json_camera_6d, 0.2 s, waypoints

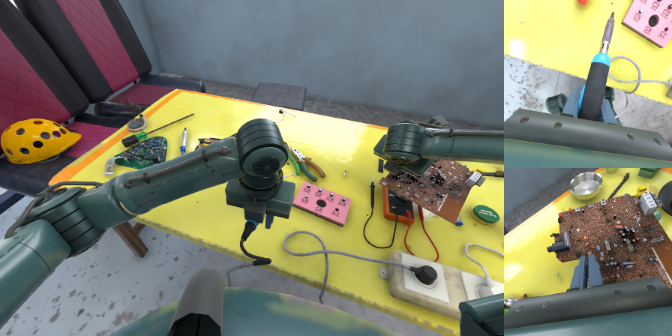R 396 -12 604, 52 17 84, 66 54 -52, 5. L 16 106 465, 2 64 77, 96 19 -18, 27. Base. Head -10 45. Camera 1165, 0 -71 -71
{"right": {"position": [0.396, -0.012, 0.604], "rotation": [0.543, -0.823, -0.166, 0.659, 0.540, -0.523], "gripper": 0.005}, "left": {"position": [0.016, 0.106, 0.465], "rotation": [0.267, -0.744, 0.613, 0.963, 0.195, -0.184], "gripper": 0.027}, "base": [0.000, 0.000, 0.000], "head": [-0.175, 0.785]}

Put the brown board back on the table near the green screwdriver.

{"right": {"position": [0.396, -0.013, 0.603], "rotation": [0.538, -0.826, -0.169, 0.659, 0.537, -0.527], "gripper": 0.000}, "left": {"position": [0.016, 0.106, 0.465], "rotation": [0.267, -0.745, 0.611, 0.964, 0.193, -0.185], "gripper": 0.000}, "base": [0.007, 0.010, 0.005], "head": [-0.175, 0.786]}
